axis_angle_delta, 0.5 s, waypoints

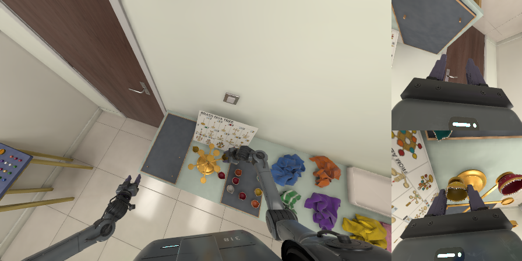R 351 -231 153, 8 29 -95, -96 27 0, 50. L 273 361 240, 67 0 -74, 0 100 0, 47. Base. Head -6 69. Camera 216 -6 1078, 36 -4 -93, -10 -99 0

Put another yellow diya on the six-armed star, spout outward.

right position: -0.1 0.0 -0.8; rotation: 0.36 0.00 -0.93 0.1; gripper: 6.2
left position: 0.0 0.0 0.0
base: 0.0 0.0 0.0
head: 0.2 0.0
